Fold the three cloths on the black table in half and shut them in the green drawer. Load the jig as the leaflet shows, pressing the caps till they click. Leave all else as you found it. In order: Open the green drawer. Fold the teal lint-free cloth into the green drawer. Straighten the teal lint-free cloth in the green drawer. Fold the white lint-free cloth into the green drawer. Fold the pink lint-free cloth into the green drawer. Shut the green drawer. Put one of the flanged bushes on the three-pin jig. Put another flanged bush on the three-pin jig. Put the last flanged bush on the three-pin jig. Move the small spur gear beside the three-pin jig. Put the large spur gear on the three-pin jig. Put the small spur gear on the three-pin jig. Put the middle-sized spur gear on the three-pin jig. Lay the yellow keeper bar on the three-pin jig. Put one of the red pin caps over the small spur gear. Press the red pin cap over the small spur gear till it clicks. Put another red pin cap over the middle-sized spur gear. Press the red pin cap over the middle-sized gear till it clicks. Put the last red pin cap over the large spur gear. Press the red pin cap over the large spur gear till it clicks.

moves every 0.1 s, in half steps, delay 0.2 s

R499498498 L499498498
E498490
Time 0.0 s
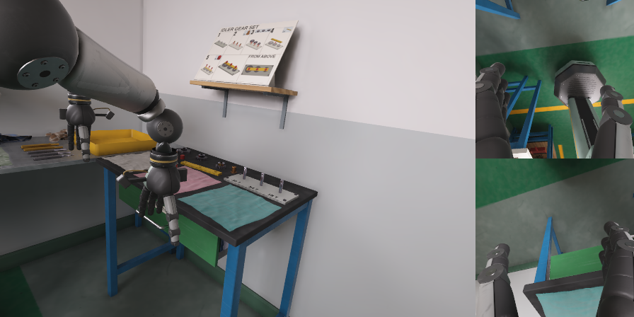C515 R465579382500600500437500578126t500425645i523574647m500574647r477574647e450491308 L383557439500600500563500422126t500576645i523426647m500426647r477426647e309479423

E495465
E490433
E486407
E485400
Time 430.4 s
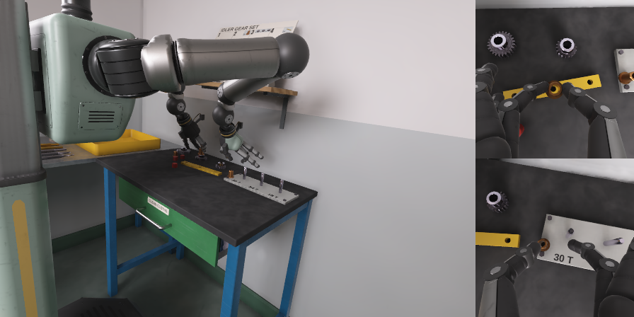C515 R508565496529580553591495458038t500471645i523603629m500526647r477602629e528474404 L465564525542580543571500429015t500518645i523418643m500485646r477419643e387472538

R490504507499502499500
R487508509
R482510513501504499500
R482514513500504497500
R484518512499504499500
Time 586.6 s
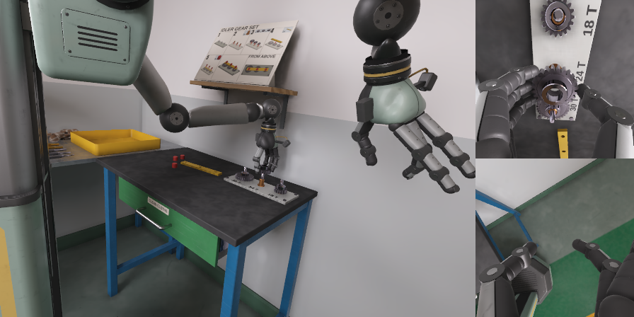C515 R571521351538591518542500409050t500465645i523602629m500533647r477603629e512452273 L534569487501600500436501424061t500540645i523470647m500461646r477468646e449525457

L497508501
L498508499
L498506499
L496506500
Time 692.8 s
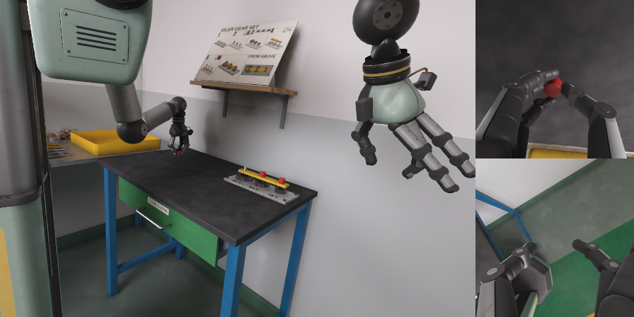C515 R571521351538591518542500409050t500465645i523602629m500533647r477603629e512452273 L434577548503600505436506424019t500517645i523496646m500480647r477498646e413539460

L540488475501500498500
L542492474
L542492474
L543492473m500509498
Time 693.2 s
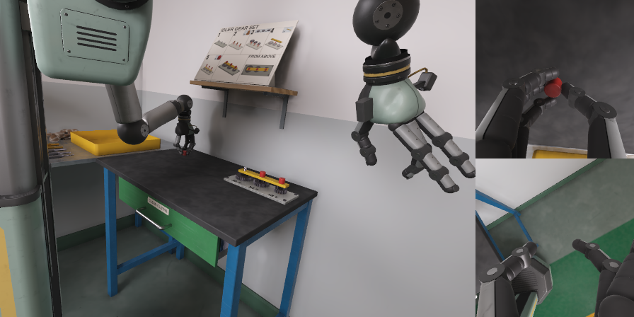C515 R571521351538591518542500409050t500465645i523602629m500533647r477603629e512452273 L443575543504600505435506424019t500517645i523496646m500480647r477498646e415539458

L544492471499500497500
L543492473
L543492473
L542494474
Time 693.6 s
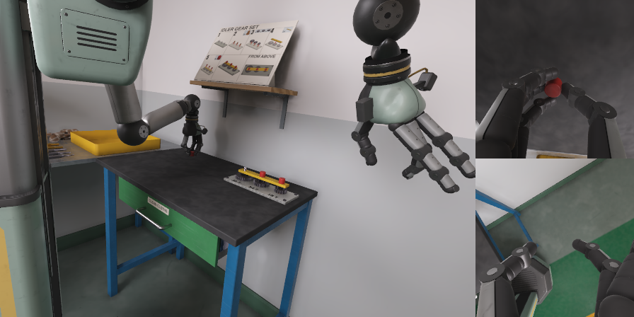C515 R571521351538591518542500409050t500465645i523602629m500533647r477603629e512452273 L451573538504600505436506424019t500517645i523496646m500480647r477498646e416539456

L542494474501500498500
L540492475
L540492475501500498500
L541492476
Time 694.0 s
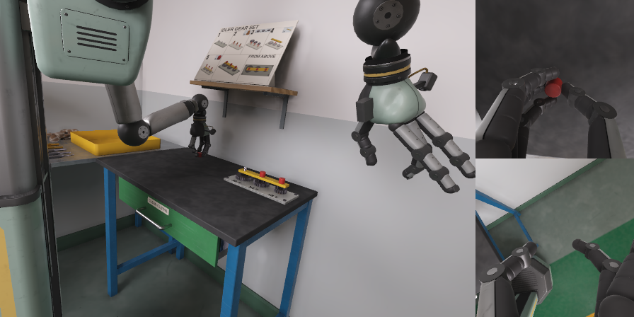C515 R571521351538591518542500409050t500465645i523602629m500533647r477603629e512452273 L463572532505600505436507424019t500517645i523496646m500480648r477498646e417539454

L541492476501500498500
L539492477
L539494477
L540492478501500498500
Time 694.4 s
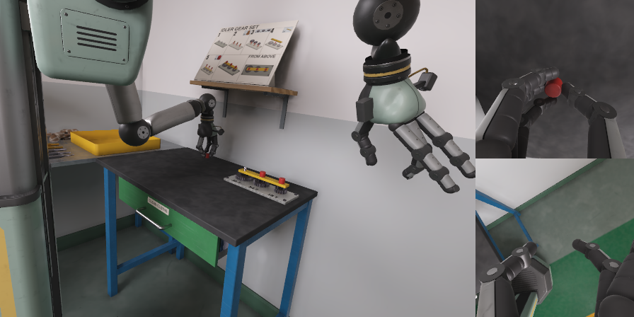C515 R571521351538591518542500409050t500465645i523602629m500533647r477603629e512452273 L472570526505600506436508424019t500517645i523496646m500480648r477498646e418539454

L541492476
L540494475
L540494475501500498500
L540494475
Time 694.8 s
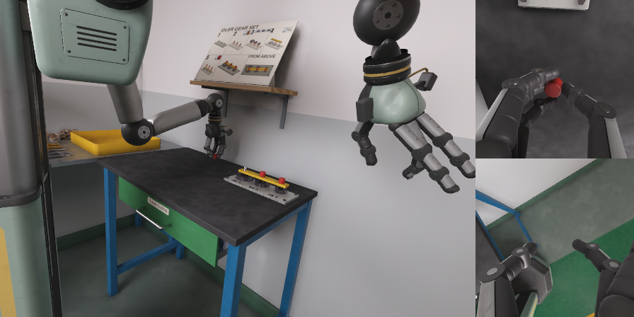C515 R571521351538591518542500409050t500465645i523602629m500533647r477603629e512452273 L482569521506600507436509424019t500517645i523496646m500480648r477498646e420539455

L539496477
L539496477
L541496476501500498500
L541496474
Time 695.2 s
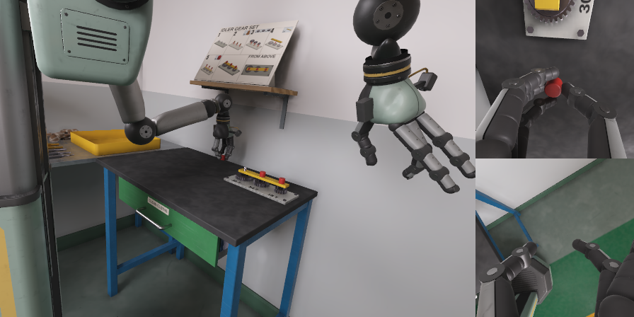C515 R571521351538591518542500409050t500465645i523602629m500533647r477603629e512452273 L491568516506600508436510424019t500517645i523496646m500480648r477498646e422538456

L538498474498500499500
L540498475
L541500474497500501500
L541498474496502503500
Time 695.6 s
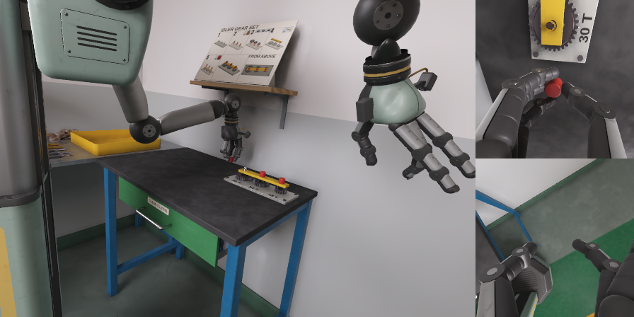C515 R571521351538591518542500409050t500465645i523602629m500533647r477603629e512452273 L500568510506599508436510424019t500517645i523496646m500480648r477498646e426537457

L538498474
L534500477497500501500
L531502480
L523500485497500501500
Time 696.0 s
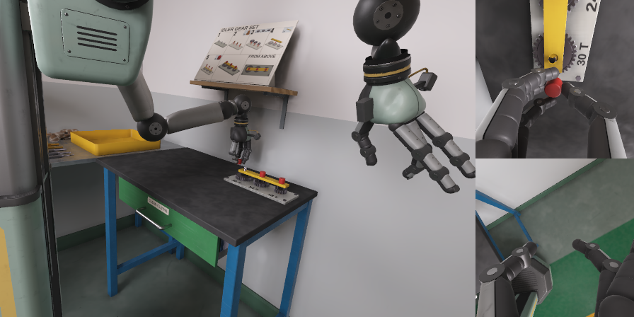C515 R571521351538591518542500409050t500465645i523602629m500533647r477603629e512452273 L510568504505600506435508424019t500517645i523496646m500480648r477498646e431534459

L514498489
L505498494
hold
hold
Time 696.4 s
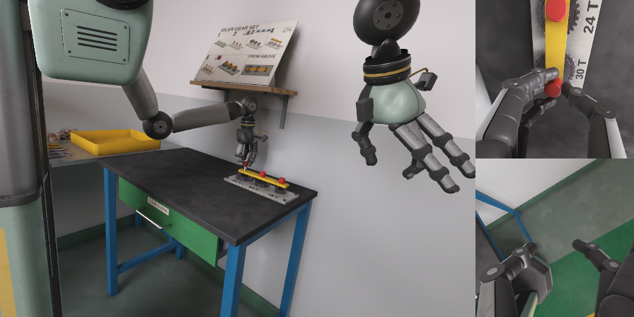C515 R571521351538591518542500409050t500465645i523602629m500533647r477603629e512452273 L515568501504600504435506424019t500517645i523496646m500480648r477498646e435532459

hold
L497500501501500498500
L498500504504500497500
L498500504505500496500
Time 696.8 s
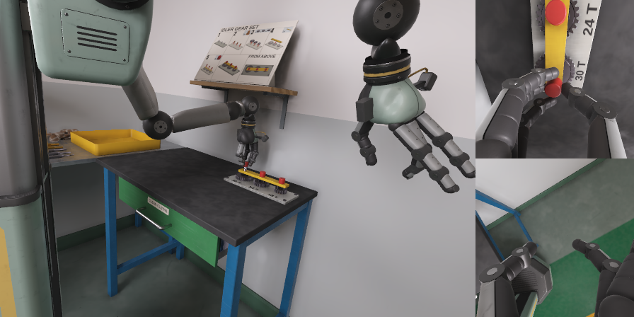C515 R571521351538591518542500409050t500465645i523602629m500533647r477603629e512452273 L516568500504600504435506424019t500517645i523496646m500480648r477498646e435533459

L496500503505500496500
L496500503505500496500
L497500501504500497500
L497500501
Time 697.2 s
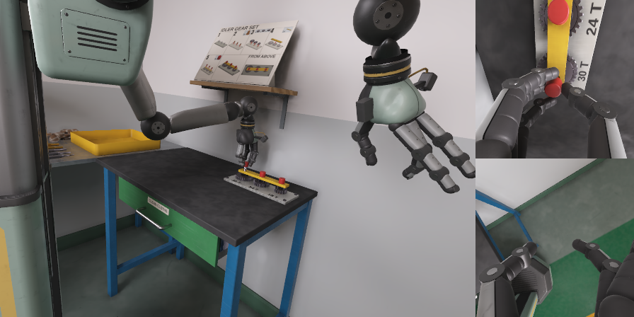C515 R571521351538591518542500409050t500465645i523602629m500533647r477603629e512452273 L516569501507599508436510424019t500517645i523496646m500480648r477498646e433533459

hold
hold
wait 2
L498502499
L498504499
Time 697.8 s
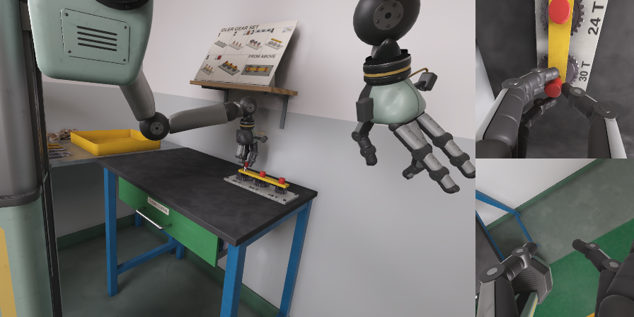C515 R571521351538591518542500409050t500465645i523602629m500533647r477603629e512452273 L516569501507599509436512424019t500517645i523496646m500480648r477498646e432534459

L497504501
L497504501
L497504501
L497504501
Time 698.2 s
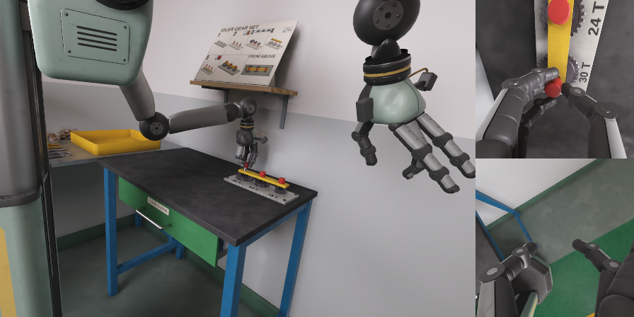C515 R571521351538591518542500409050t500465645i523602629m500533647r477603629e512452273 L516570501507599509436512424019t500517645i523496646m500480648r477498646e432534459

L497504501
L497506501
L497504501
L497504501
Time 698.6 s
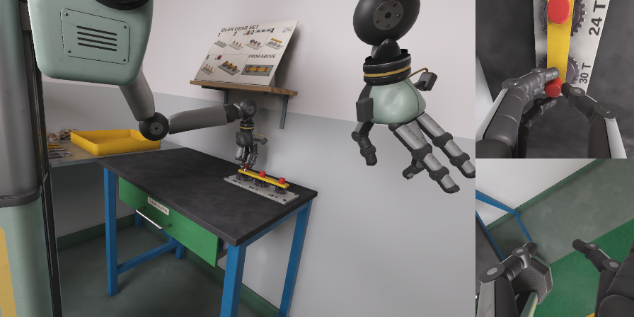C515 R571521351538591518542500409050t500465645i523602629m500533647r477603629e512452273 L516571501507599509436511424019t500517645i523496646m500480648r477498646e432534460

L497504501
L497504501
L497504501
L497506501
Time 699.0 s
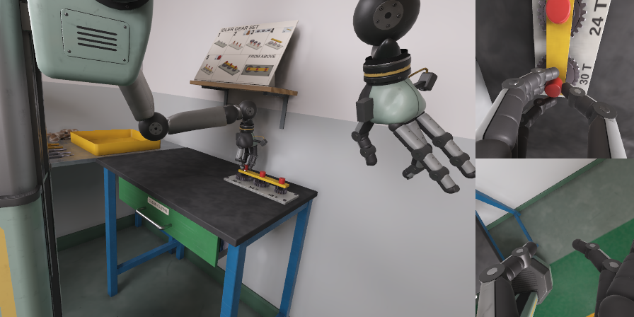C515 R571521351538591518542500409050t500465645i523602629m500533647r477603629e512452273 L516572501507599509436512424019t500517645i523496646m500480648r477498646e432534460

L497504501
L497498501
hold
hold
hold
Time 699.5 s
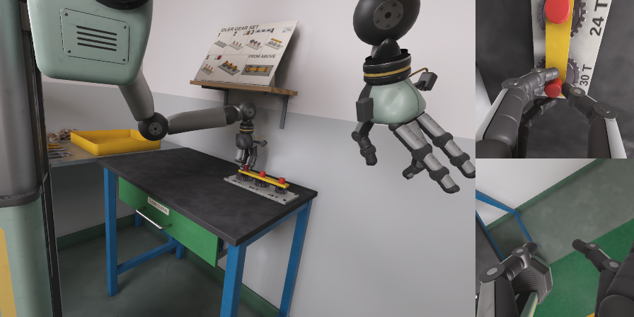C515 R571521351538591518542500409050t500465645i523602629m500533647r477603629e512452273 L516573501507599509436512424019t500517645i523496646m500481647r477498646e431534460

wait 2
Lt500496499m500507497
Lt500498500m500503499
Lt500501500m500499500
Li500499500r500499500
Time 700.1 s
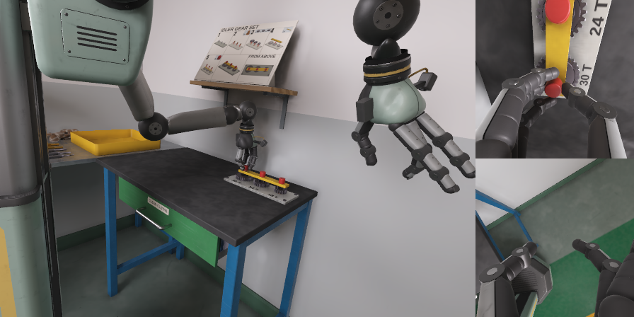C515 R571521351538591518542500409050t500465645i523602629m500533647r477603629e512452273 L516573501507599509436512424019t500517645i523496646m500481647r477498646e431534460

Lt500501500i500498500m500499500r500498500
Lt500501500m500499500
Lt500502500i500497500m500498500r500497500
Lt500507499i500492500m500495499r500492500
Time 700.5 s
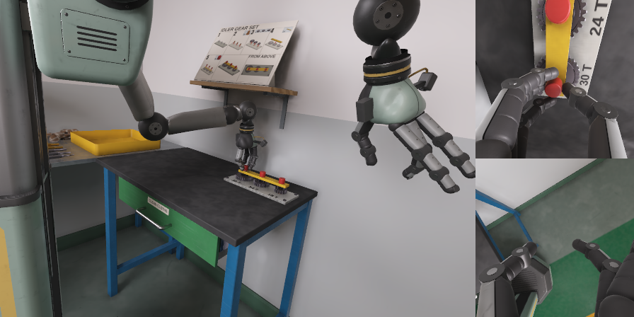C515 R571521351538591518542500409050t500465645i523602629m500533647r477603629e512452273 L516573501507599509436512424022t500519645i523495646m500479648r477497645e431534460

Lt500509500i500485501m500493500r500485501
Li500484501m500494499r500482501
Lt500504500i500488501m500498500
Lt500501500
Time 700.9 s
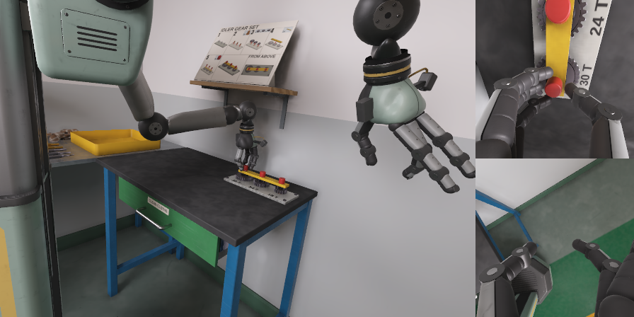C515 R571521351538591518542500409050t500465645i523602629m500533647r477603629e512452273 L516573501507599509436512424033t500525645i523486646m500474647r477487646e431534460

Lt500499500i500497500m500502500
Lm500503500
hold
hold
hold
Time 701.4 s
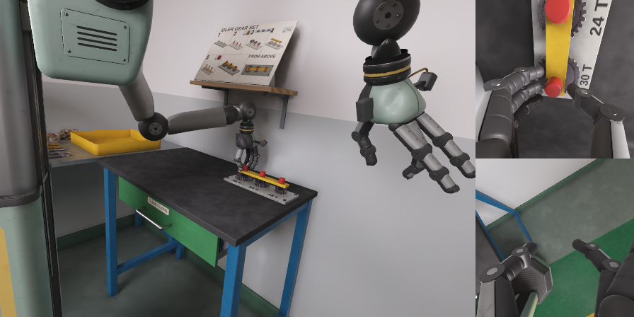C515 R571521351538591518542500409050t500465645i523602629m500533647r477603629e512452273 L516573501507599509436512424034t500526645i523476647m500475647r477476646e431534460

L497496501497500501500
L499492502494500504500
L499486502493500505500
L499482502493498505500
L497482501493498505500
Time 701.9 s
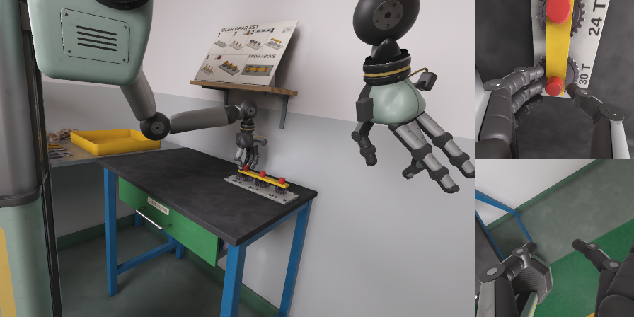C515 R571521351538591518542500409050t500465645i523602629m500533647r477603629e512452273 L516572501506600506436508424033t500526645i523476647m500476647r477476646e433534459

L497482501495500504500
L497486501
L497490501499500502500
hold
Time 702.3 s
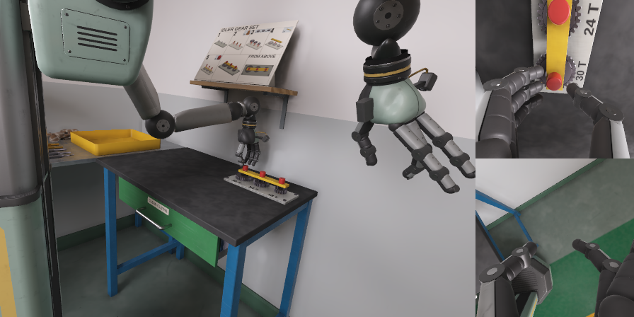C515 R571521351538591518542500409050t500465645i523602629m500533647r477603629e512452273 L516568501502600502436503423033t500526645i523476647m500476647r477476646e437532459

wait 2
Lt500496500i500503500m500504500r500503500
Lt500495500i500505500m500506500r500505500
Lt500495500
Lt500495500i500505500m500506500r500505500
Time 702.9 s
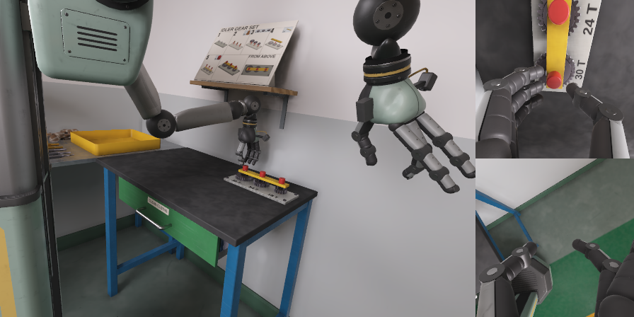C515 R571521351538591518542500409050t500465645i523602629m500533647r477603629e512452273 L516568501501600502436502423030t500525645i523477647m500477647r477477646e438531460

Lt500495500i500505500m500506500r500505500
Lt500495500i500505500m500506500r500505500
Lt500495500i500505500m500506500r500505500
Lt500495500i500505500m500506500r500505500
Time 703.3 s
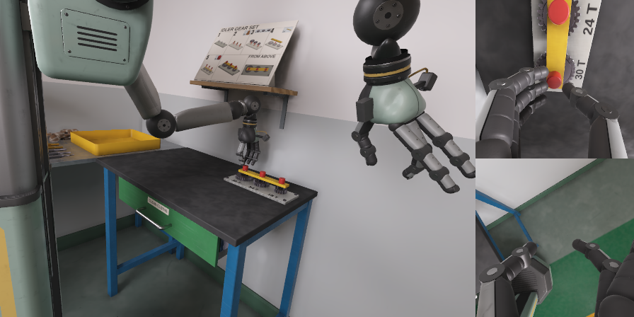C515 R571521351538591518542500409050t500465645i523602629m500533647r477603629e512452273 L516568501501600502436502423017t500519645i523483647m500484647r477483646e438531460

Lt500495500i500505500m500506500r500505500
Lt500495500i500505500m500506500r500505500
Lt500495500i500505500m500506500r500505500
Lt500495500i500505500r500505500
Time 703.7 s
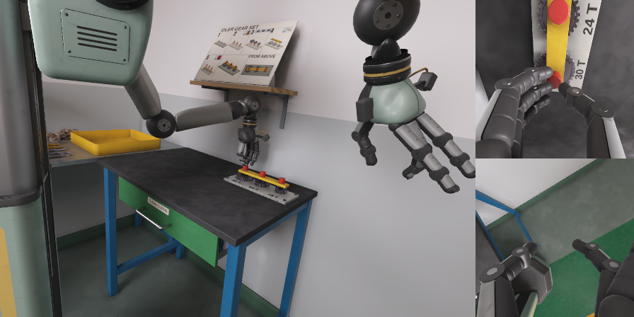C515 R571521351538591518542500409050t500465645i523602629m500533647r477603629e512452273 L516568501501600502436502423006t500514645i523489647m500491647r477489647e438531460

Lt500495500i500505500r500505500
Lt500499500i500501500m500502499r500501500
Lt500492496i500504498m500506497r500504498
Lt500488495i500506498m500508497r500505498
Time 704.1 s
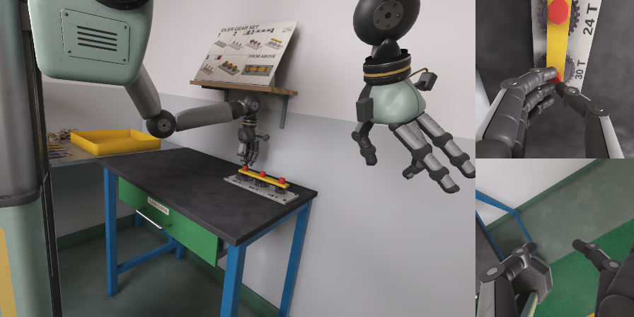C515 R571521351538591518542500409050t500465645i523602629m500533647r477603629e512452273 L516568501501600502436502423000t500509645i523494647m500494648r477494647e438531460

Lt500495498i500502499m500504498r500502499
Lt500498499m500503498r500499500
Lt500498499i500498501m500504498r500498501
L497500501t500498499
L497502501
L497504501t500498499m500504499
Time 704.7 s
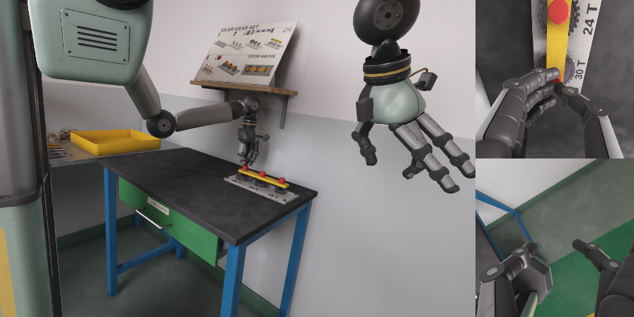C515 R571521351538591518542500409050t500465645i523602629m500533647r477603629e512452273 L516568501501600502436502423000t500508645i523497645m500494647r477496645e438531460

L498506499
L498506499
L497498501m500503499
Lt500487493i500505497m500509496r500506497
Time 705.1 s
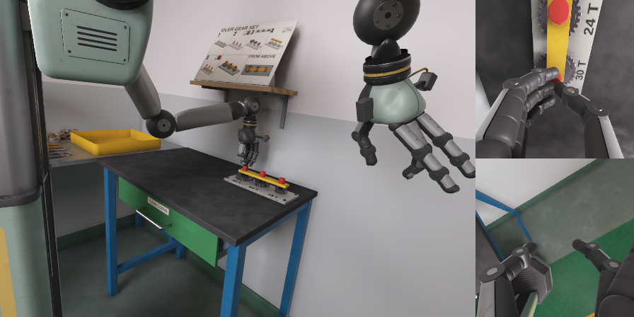C515 R571521351538591518542500409050t500465645i523602629m500533647r477603629e512452273 L516568501501600502436502423000t500508645i523496646m500494647r477495646e438531460

Lt500477487i500511495m500515493r500511495
Lt500474483i500513493m500518491r500513493
Lt500477485i500509495r500509495
Li500504498r500504498
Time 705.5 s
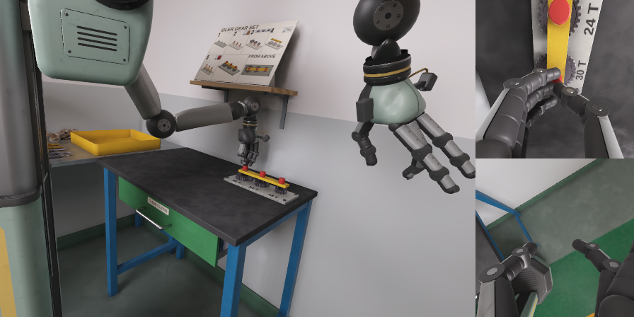C515 R571521351538591518542500409050t500465645i523602629m500533647r477603629e512452273 L516568501501600502436502423000t500506644i523498645m500494647r477498645e438531460

hold
L497504501t500485490i500498501m500518492r500498501
L497510501t500491494i500495503m500515494r500496503
L497516501t500497497i500493504m500511496r500493504
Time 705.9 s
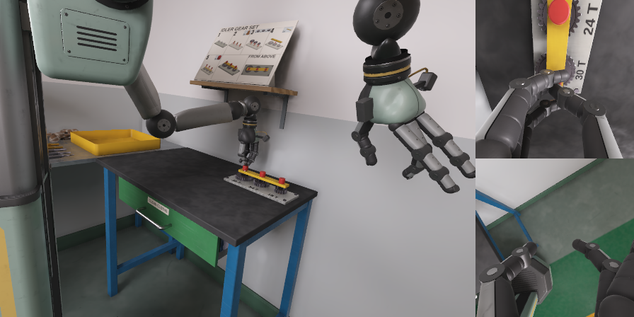C515 R571521351538591518542500409050t500465645i523602629m500533647r477603629e512452273 L516568501501600502436502423000t500501641i523509640m500491648r477508640e438531460

L498520499t500503500i500491505m500507498r500491505
L496524498t500505501i500491504m500504500r500491504
L495528497m500503500
L495532497t500496498i500500499m500506499r500500499
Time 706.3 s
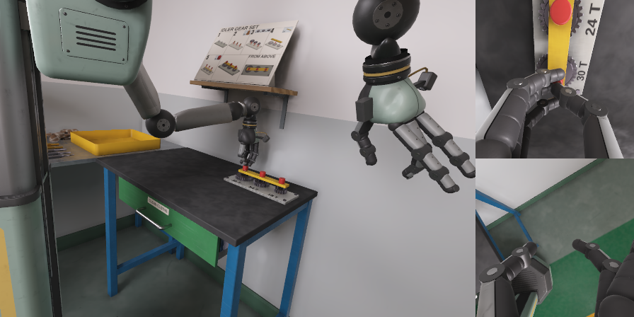C515 R570521351538591518542500409050t500465645i523602629m500533647r477603629e512452273 L516569501502600502436503423000t500504642i523502644m500492646r477502643e438531460

L493536496t500484491i500508496m500511496r500507496
L493540496t500476486i500513494m500516494r500512494
L493542496i500510495
Lt500479488
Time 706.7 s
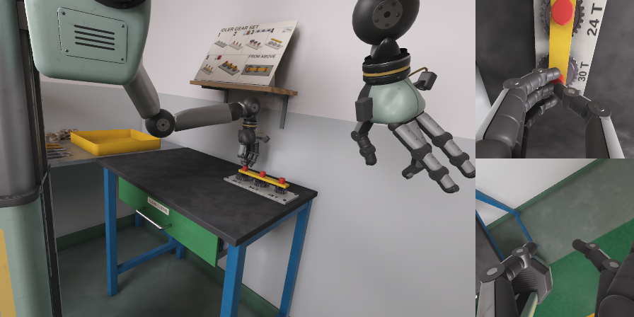C515 R570521351538591518542500409050t500465645i523602629m500533647r477603629e512452273 L517569502503600503436504423000t500506642i523499644m500494645r477499644e437531460

L495542497r500502499
L495544497
hold
Lt500480488m500519495
